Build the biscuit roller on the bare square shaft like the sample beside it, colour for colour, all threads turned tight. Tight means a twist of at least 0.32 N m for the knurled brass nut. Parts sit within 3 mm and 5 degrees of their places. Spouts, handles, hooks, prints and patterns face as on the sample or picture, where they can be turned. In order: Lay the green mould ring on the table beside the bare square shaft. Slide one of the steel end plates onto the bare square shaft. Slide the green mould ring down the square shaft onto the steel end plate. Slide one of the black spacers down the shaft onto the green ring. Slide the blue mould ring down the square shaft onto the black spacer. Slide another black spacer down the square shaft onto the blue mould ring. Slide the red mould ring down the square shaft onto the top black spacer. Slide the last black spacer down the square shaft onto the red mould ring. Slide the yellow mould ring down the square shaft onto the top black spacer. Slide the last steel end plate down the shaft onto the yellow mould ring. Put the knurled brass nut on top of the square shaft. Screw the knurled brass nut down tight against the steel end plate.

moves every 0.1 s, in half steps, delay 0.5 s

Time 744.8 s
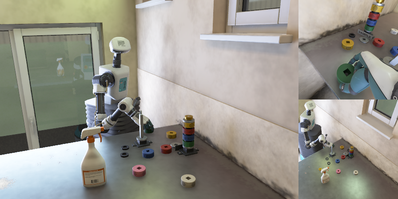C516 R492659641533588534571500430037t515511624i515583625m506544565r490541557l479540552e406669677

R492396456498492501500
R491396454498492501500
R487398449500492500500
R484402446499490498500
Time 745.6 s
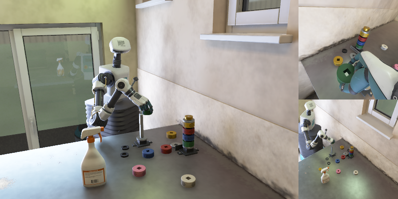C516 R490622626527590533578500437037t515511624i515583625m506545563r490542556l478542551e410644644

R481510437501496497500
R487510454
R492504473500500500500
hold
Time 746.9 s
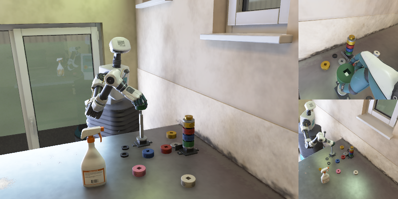C516 R482607599526588539583500445037t515511624i515583625m506545563r490542556l478542551e408622632

R499526503
R499520503
R500522504
R500530504
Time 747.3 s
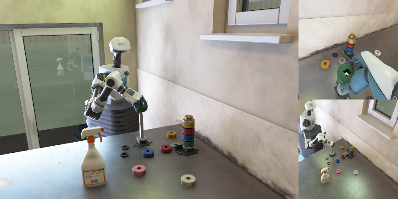C516 R482610599526588540584500445037t515511624i515583625m506545563r490542556l478542551e406624632

R499548503
R499566503
R499580503
R499586503
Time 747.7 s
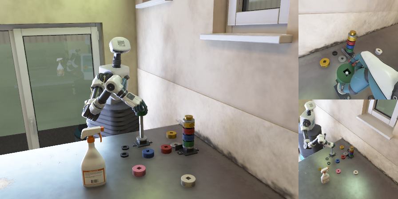C516 R482616599526588540584500445037t515511624i515583625m506545563r490542556l478542551e403626633

R501584502
R501576502
R499562503
R499546503
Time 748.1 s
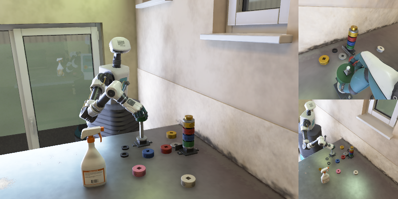C516 R482626599526588540584500445037t515511624i515583625m506545563r490542556l478542551e398630635

R499528503
R501516504
hold
R500500504
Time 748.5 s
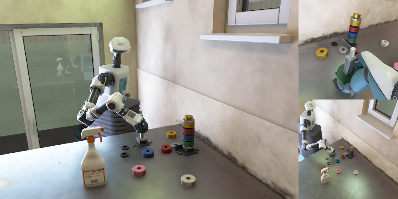C516 R482644599526588540584500445037t515511624i515583625m506545563r490542556l478542551e393636639

R499498503
hold
hold
Rt500511499i501489499
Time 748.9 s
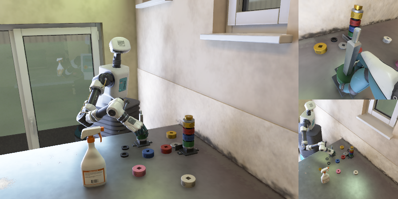C516 R482651599526588540584500445037t515511624i515583625m506545563r490542556l478542551e391638642

Rt499500500i500500501
Rt500498500i500502500
Rt500496500i500504500
Rt500492500i500508500m500499503r500499502l500499501
Rt500492500i500507500m500500506r501497503l501497503
Rt500495500i500503500m500500506r500499506l500499504
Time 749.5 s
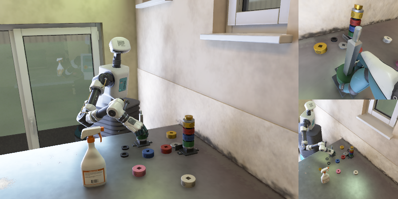C516 R482652599526588539584500445038t516511624i515583625m506545563r490542556l478542551e392639642

Rm500500506r500500504l500499503
R495488498m500499505r500499503l501499506
R489474489m500499504r500500502
R486458469498504501500t500505500i500496500r500500504
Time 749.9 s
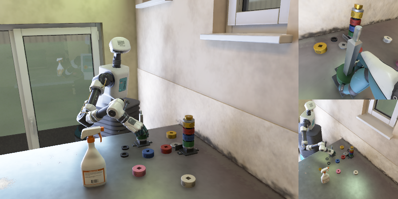C516 R482652599526588540584500445045t516506624i515589626m506544564r490542556l478542551e392639642

R487446447497510503500
R502446431496520508500t500505500i500496500
R529452423496530508500t500505500i500496500
R559464435497536510500t500502500i500499500
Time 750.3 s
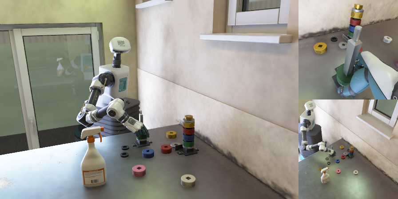C516 R482651598526588540584500445052t516501624i515592626m506544572r490540562l478539556e391638642

R580472457497540510500t500509500i500492500m500500499r500500499l500501499
R593478487497540510500t500503500i500497500m500501500r500501500l500501500
R597482509497540510500t500511499i501489499m500500498r500501498l500500499
R599488525496540508500t500497500i500503500m500500501r500500501l500500501
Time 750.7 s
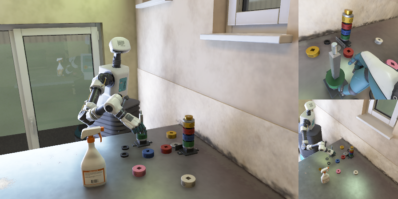C516 R480642588527589536580501439045t516506624i515588626m506543574r490540566l479539559e397634638

R599494536498540505500
R596502545497542503500l500500501
R590512552496540500500
R586522560497540497500
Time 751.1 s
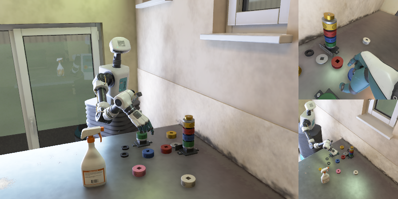C516 R494637578530591528561505421035t516512624i515582626m506543573r490540565l479539559e425634640

R582528561495540493500
R582530561495540491500
R584536560496538489500
R583538552496534489500
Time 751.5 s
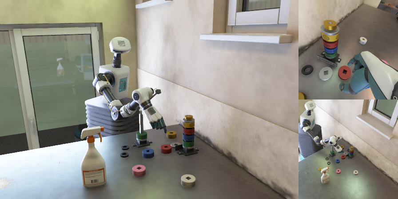C516 R514637583532593519537506407038t516510624i515584626m506543574r490540566l479539560e448634651

R577540540494528489500
R558536525495520491500
R535532513
R515522505499504498500
